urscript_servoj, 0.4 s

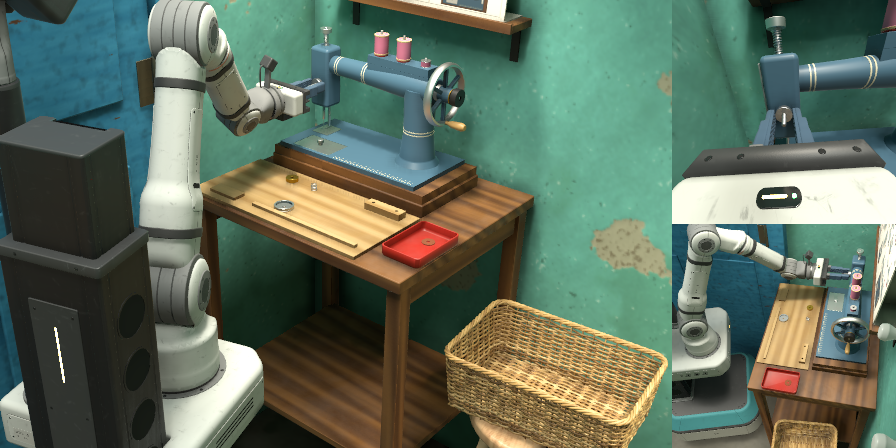R joints -13 17 119 -141 53 155, 697 33 169, 96 -29 0, -29 -96 -1, 24. Torso joints 224. Base. Camera -974 -716 793, 82 34 -46, 39 -92 1
servoj([-0.2274, 0.2889, 2.0790, -2.4618, 0.9202, 2.6972])
rq_move(199)
set_torso([0.224])
set_base([0.000, 0.000, 0.0000])

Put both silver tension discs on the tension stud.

servoj([-0.2283, 0.2882, 2.0798, -2.4611, 0.9211, 2.6966])
rq_move(164)
